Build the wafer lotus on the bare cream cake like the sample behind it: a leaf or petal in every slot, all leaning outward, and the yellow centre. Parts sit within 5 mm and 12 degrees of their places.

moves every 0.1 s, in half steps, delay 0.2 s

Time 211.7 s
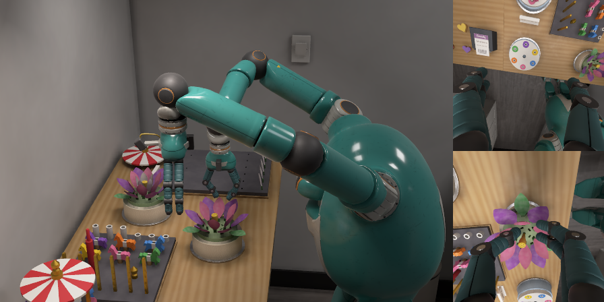C527 R497748677504600499599496486024t500479645i512521647m488520646e524669743 L472678558501600499502501600126t500575645i512426647m488426647e538653549

R547500609500498494500e576502592
R547500609500498494500
R547500609500498494500
R547500609501500492500
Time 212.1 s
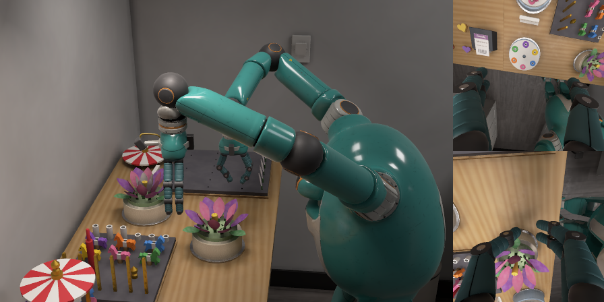C527 R508748701508600498599492487024t500479645i512521647m488520646e541671764 L472678557501600499502501600126t500575645i512426647m488426647e538653549

R548502607501500492500
R548504607500498494500
R543520597500498494500
R533546577
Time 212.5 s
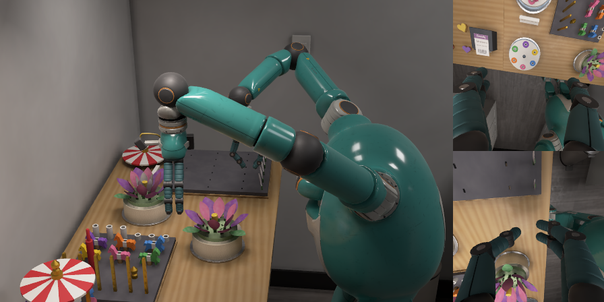C527 R518748726512599498599488488024t500479645i512521647m488520646e563677779 L472678558501600499502501600126t500575645i512426647m488426647e538653549

R519558549501500496500
R507552522
R501534504
R500514500
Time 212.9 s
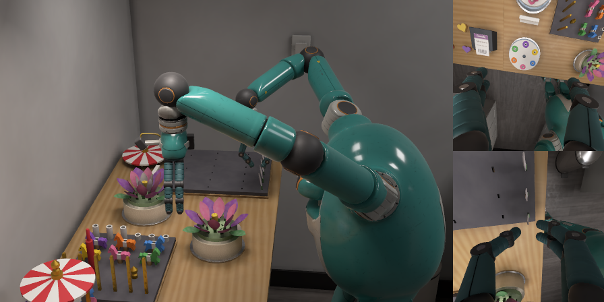C527 R523759738515599498598485488024t500479645i512521647m488520646e571682783 L472678558501600499502501600126t500575645i512426647m488426647e538653549

hold
R501500498
hold
R501508498t500505500i500494499m500496500
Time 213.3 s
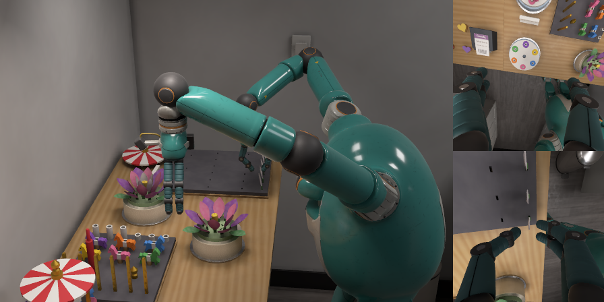C527 R523761738515599498598485488024t500479645i512521647m488520646e570682783 L472678558501600499502501600126t500575645i512426647m488426647e538653549

R503520497499500502500
R505528498i500495500m500496500
R505528498t500501500i500500501m500500501
R503522499t500503499i500498499m500498499
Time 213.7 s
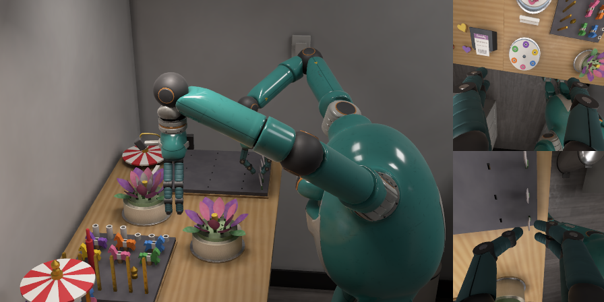C527 R524765737514599498598486488016t500483645i512515646m488516646e570683783 L472678558501600499502501600126t500575645i512426647m488426647e538653549

R502518501t500502500i500498500m500497500
R502512501t500502499i500497499m500498499
Rt500503499i500497499m500497499
Rt500501500i500499500m500499500
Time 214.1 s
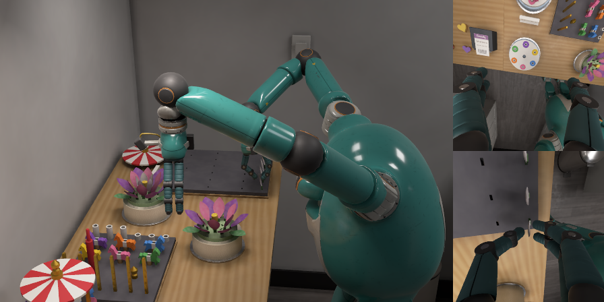C527 R524769737514599498598486488012t500485645i512514646m488514646e569683783 L472678558501600499502501600126t500575645i512426647m488426647e538653549

Rt500502500i500498500m500498500
hold
Rt500503501i500496501m500497501
Rm500497501
Rt500503501i500496501m500496501
Rt500504500i500494500m500495500
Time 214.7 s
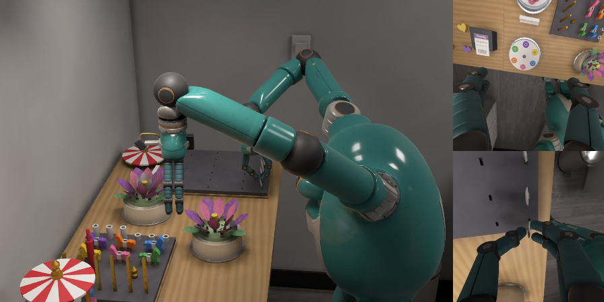C527 R525769737514599498598486488004t500489645i512510647m488511647e569683783 L472678558501600499502501600126t500575645i512426647m488426647e538653549

Rt500501500i500499500m500494500
Rt500503498i500497498m500498498
Rt500505497i500496497m500497498
Rm500498498
Rt500505498i500495498m500496498
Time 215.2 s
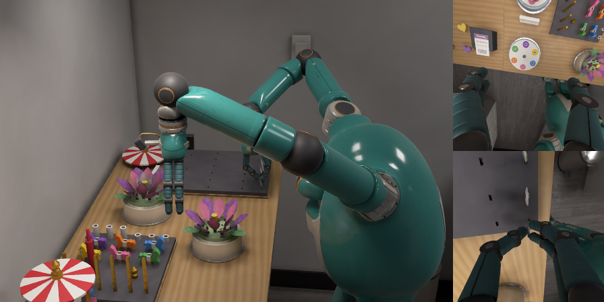C527 R525769737514599498598486488001t500490645i512508647m488508647e569683783 L472678558501600499502501600126t500575645i512426647m488426647e538653549

Rm500496499
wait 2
R500492500
R500482500
R500476500
R500472500
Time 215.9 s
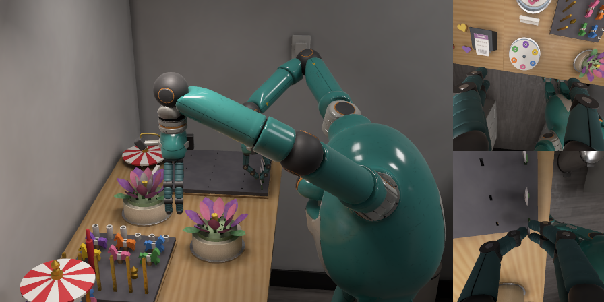C527 R525766737514599498598486488000t500490645i512508647m488508647e570683783 L472678558501600499502501600126t500575645i512426647m488426647e538653549

R500452500498500499500
R499430497
R493404489
R485390476503500499500e487472487
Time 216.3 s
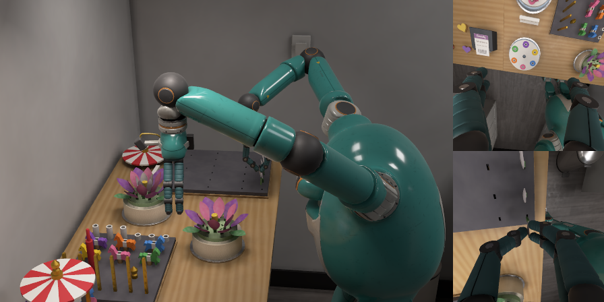C527 R525756737514599497598486488000t500491645i512508647m488508647e573682784 L472678558501600499502501600126t500575645i512426647m488426647e538653549

R469410443505500498500
R453438410505502498500
R442468391506502496500
R438486386508500496500
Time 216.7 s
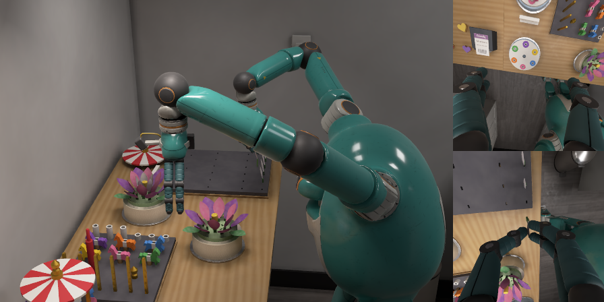C527 R518737725515599500598485487000t500491645i512508647m488508647e562674778 L472678558501600499502501600126t500575645i512426647m488426647e538653549

R438494386507500498500e388464407
R438496384505502498500e398470395
R438496384505502498500
R438498384507502498500
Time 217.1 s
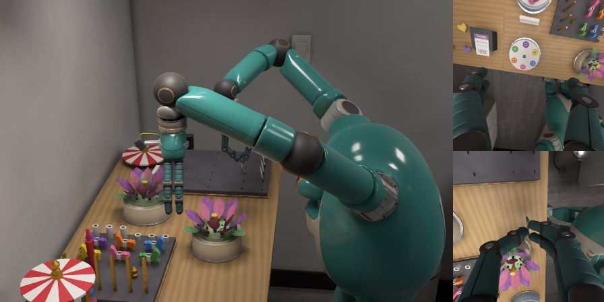C527 R503734696519598505597482486000t500491645i512508647m488508647e536666757 L472678558501600499502501600126t500575645i512426647m488426647e538653550

R438496384507500498500
R440494384504500499500i500497499m500496498
R440498386504502499500
R442506391504502499500
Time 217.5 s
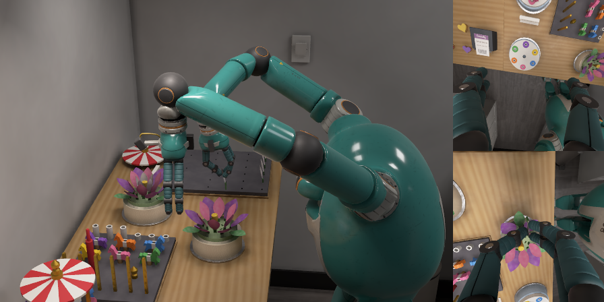C527 R491734674521597510597481484000t500491645i512508647m488508647e520666730 L472678557501600499502501600126t500575645i512426647m488426647e538653549

R460542421504500499500e473532400
R478576452
R496574482
R507556498
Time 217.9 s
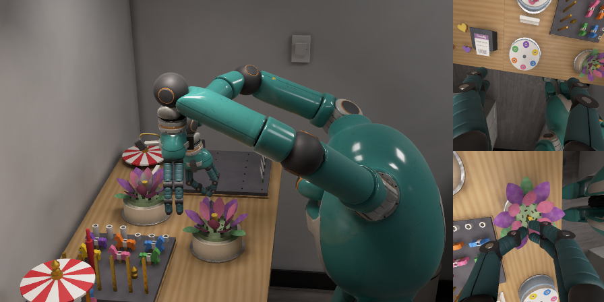C527 R482742655522597513597480483000t500491645i512508647m488508647e513674708 L472678557501600499502501600126t500575645i512426647m488426647e538653550

R506528500
R503508499500500500500
hold
R500500500
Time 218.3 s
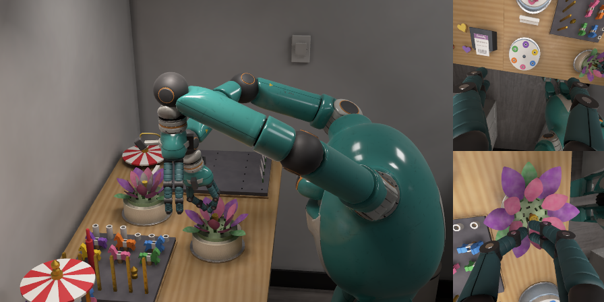C527 R483750655522597513597480483000t500491645i512508647m488508647e511677708 L472678558501600499502501600126t500575645i512426647m488426647e538653550

hold
R499504508
R498506512499498502500
R497508514499496502500
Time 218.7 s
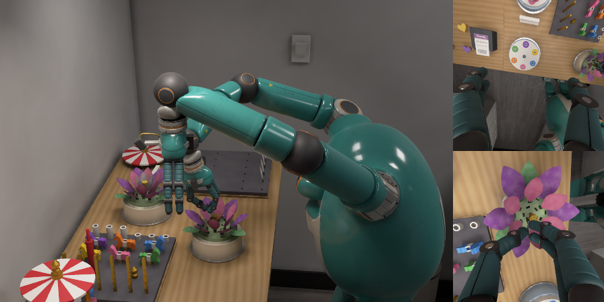C527 R483750656522597513597481483000t500491645i512508647m488508647e511677708 L472678558501600499502501600126t500575645i512426647m488426647e538653550

R497508514
R500508506
R499508497499500502500
R499508496
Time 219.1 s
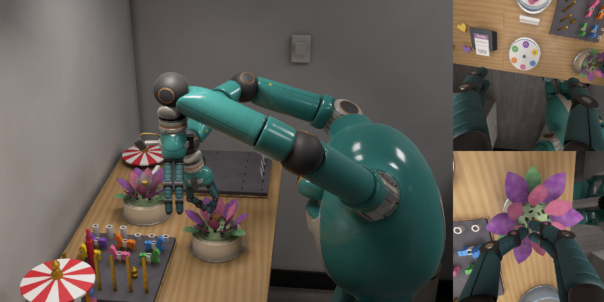C527 R483752658521597513597481485000t500491645i512508647m488508647e511678710 L472678558501600499502501600126t500575645i512426647m488426647e538653550

R499506497
R501504498
R501504498498500499500
R501506504491500501500
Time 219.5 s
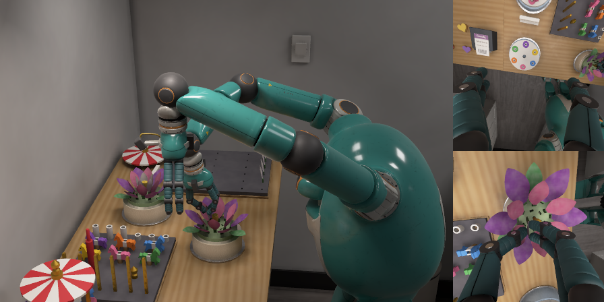C527 R483753657520597512597482485000t500491645i512508647m488508647e511678710 L472678558501600499502501600126t500575645i512426647m488426647e538653550

R502508513484500503500
R503512516480500502500
R504512514480500502500
R501508509487500502500
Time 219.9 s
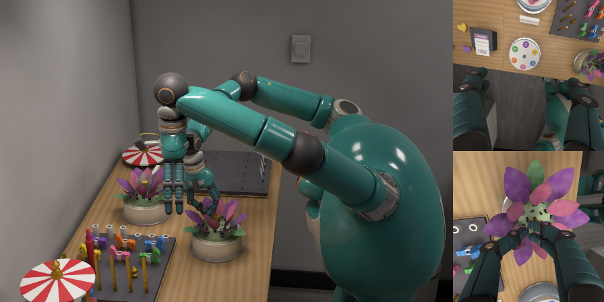C527 R483755659519598503597482487000t500491645i512508647m488508647e511679718 L472678558501600499502501600126t500575645i512426647m488426647e538653550

hold
hold
hold
hold
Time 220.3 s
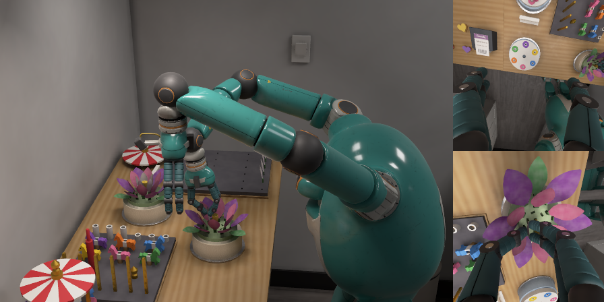C527 R483756660518598497598482488000t500491645i512508647m488508647e512680722 L472678557501600499502501600126t500575645i512426647m488426647e538653550

Rt500502499i500498499m500498499
Rt500499500i500499500m500499500
Rt500498500i500502500m500502500
Rt500497500i500503500m500503500
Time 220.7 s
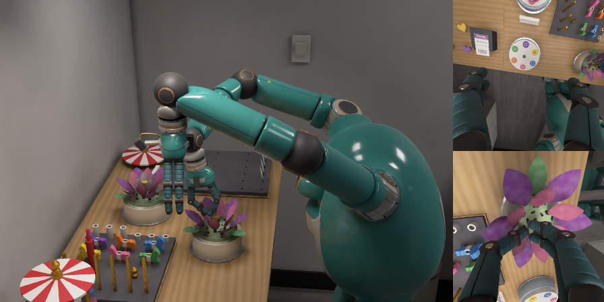C527 R483756660518598497598482488001t500490645i512508647m488508647e512680722 L472678558501600499502501600126t500575645i512426647m488426647e538653550

Rt500498500
Rt500499500i500503500m500502500
R500494500
R500482500i500501500
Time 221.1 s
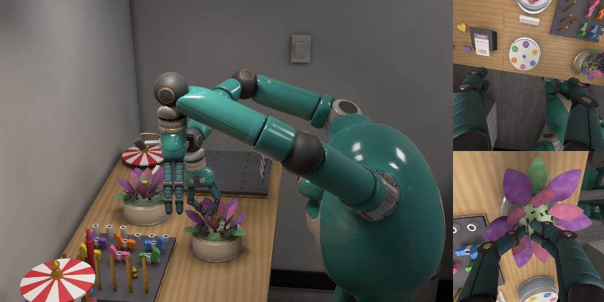C527 R483756660518598497598482488007t500487645i512511647m488511647e512680722 L472678558501600499502501600126t500575645i512426647m488426647e538653550

R500466506
R505456516
R519466543
R536488580
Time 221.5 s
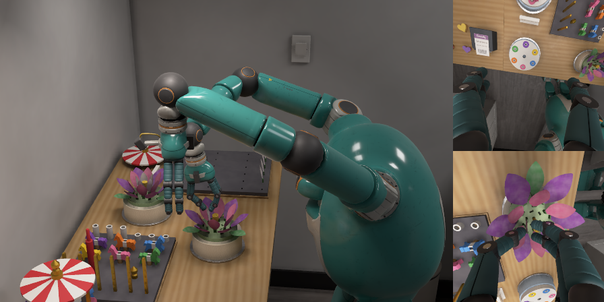C527 R483749661518598497598482488007t500487645i512512647m488512647e513676724 L472678557501600499502501600126t500575645i512426647m488426647e538653550

R548502607502500501500
R553508616e557486606
R555508616e566488603
R555506616500498500500
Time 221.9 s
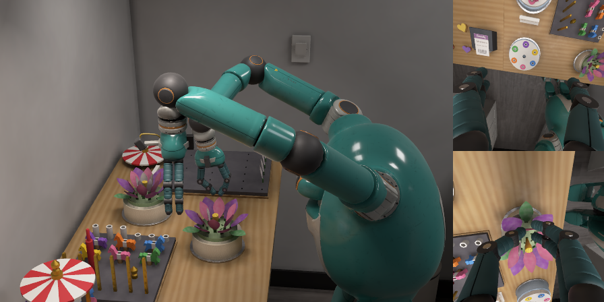C527 R493748683517599497598483488007t500487645i512512647m488512647e523673745 L472678558501600499502501600126t500575645i512426647m488426647e538653550

R556506614
R553506616
R553508616
R555508616502500501500
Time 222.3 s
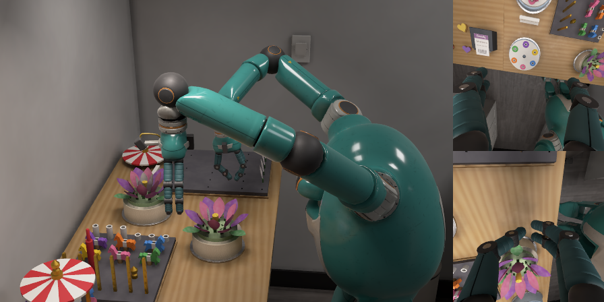C527 R505750708516599497598484488007t500487645i512512647m488512647e541674766 L472678558501600499502501600126t500575645i512426647m488426647e538653549

R555508616
R553506616
R551514610500500500500
R547528598
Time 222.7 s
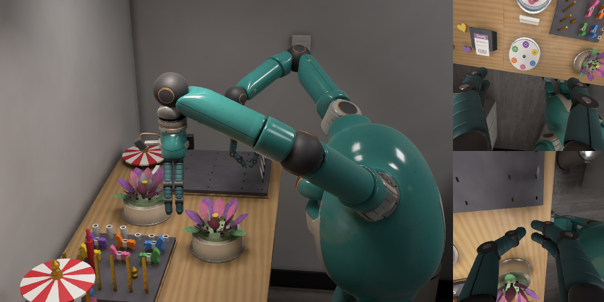C527 R517751734515599498598485488007t500487645i512512647m488512647e566679781 L472678558501600499502501600126t500575645i512426647m488426647e538653549

R534538573
R517544537
R504536512
hold
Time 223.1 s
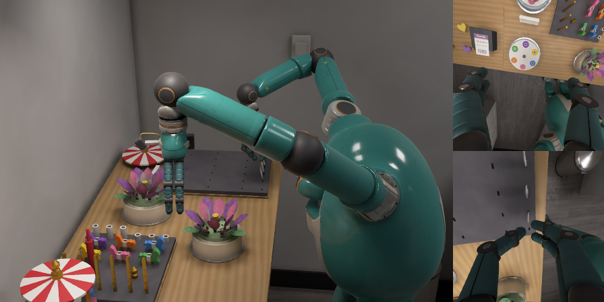C527 R525759750515599497598485488007t500487645i512512647m488512647e580684785 L472678558501600499502501600126t500575645i512426647m488426647e538653549

hold
hold
hold
R504520499t500498500i500501500m500502500
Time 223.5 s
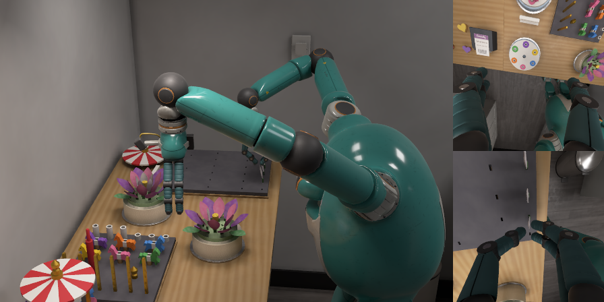C527 R525761751515599498598485488007t500487645i512512647m488512647e580684785 L472678558501600499502501600126t500575645i512426647m488426647e538653549

R507540498499500502500
R507538498
R504524499
R502512501
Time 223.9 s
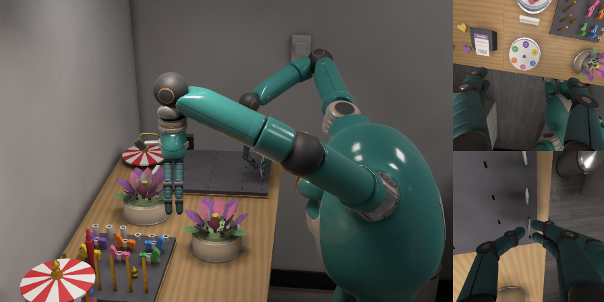C527 R526767750514599498598486488010t500486645i512513647m488513647e579684785 L472678558501600499502501600126t500575645i512426647m488426647e538653549

hold
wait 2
Rt500505500i500494500m500495500
hold
Rt500505500i500494500m500494500
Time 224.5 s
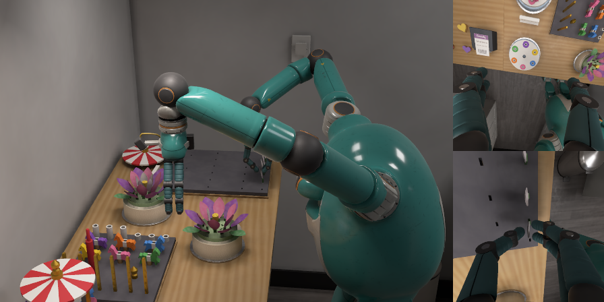C527 R526769750514599498598486488011t500485645i512513647m488513647e579684785 L472678558501600499502501600126t500575645i512426647m488426647e538653549

Rt500505500i500495500m500494500
Rt500502499i500497499m500498499
Rt500504498i500495498m500497498
Ri500496497
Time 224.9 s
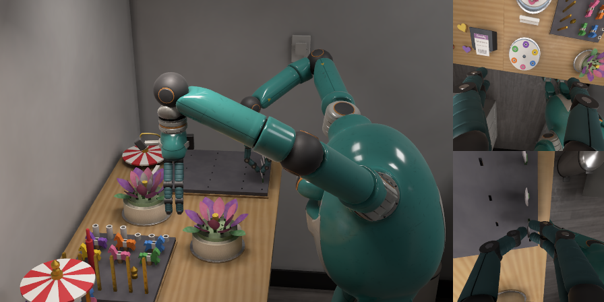C527 R526769750514599498598486488001t500490646i512508648m488508647e579684785 L472678558501600499502501600126t500575645i512426647m488426647e538653549

Rt500506498i500494498m500496499
Rm500496499
R500496500
R500488500
R498480499
R498478499
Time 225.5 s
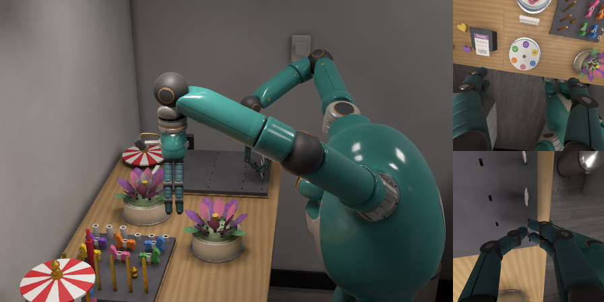C527 R526768750514599498598486488000t500490646i512507648m488508647e580684785 L472678558501600499502501600126t500575645i512426647m488426647e538653549

R500466500
R500446500
R496422492500498500500
R492402480500494500500
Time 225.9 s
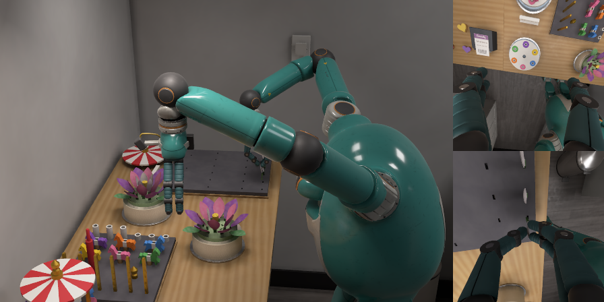C527 R526759750514599498598486488000t500490646i512507647m488508647e582684785 L472678558501600499502501600126t500575645i512426647m488426647e538653549

R484406454501484503500
R471432418502470505500e434472482
R463460392503462503500e403458469
R458480382505460504500e390452456
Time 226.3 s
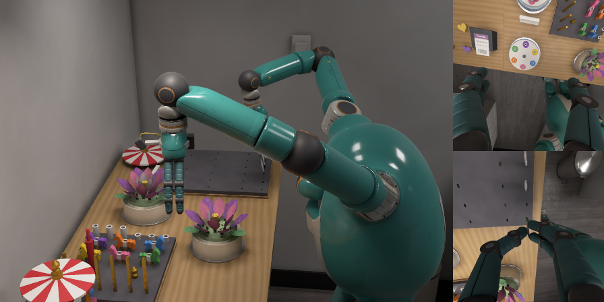C527 R522741740511599500599489501000t500490646i512507647m488508647e576680784 L472678558501600499502501600126t500575645i512426647m488426647e538653549

R459492380504458506500
R459494380504458506500
R459496380505458504500
R457496378505458504500e396470403
